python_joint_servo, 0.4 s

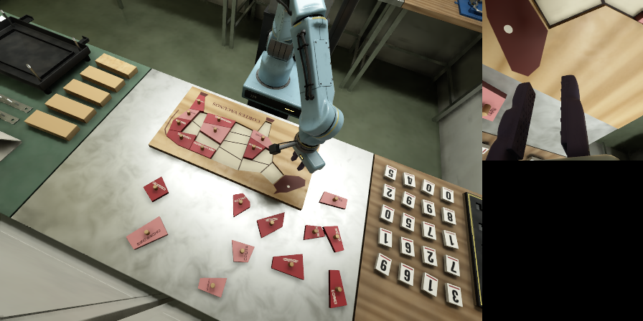R joints -3 35 29 95 -37 65 -118, 550 204 95, 0 0 -100, -66 -75 0, 26. Torso joints 415. Base. Camera 960 121 697, -48 -10 -87, -38 92 10
arm.servo_j([-0.061, 0.605, 0.498, 1.653, -0.646, 1.135, -2.052])
arm.gripper.move(0.026)
torso.move(0.415)
base.move(0.000, 0.000, 0.000)

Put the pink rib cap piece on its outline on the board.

arm.servo_j([-0.298, 0.783, 0.465, 1.340, -0.726, 1.294, -1.972])
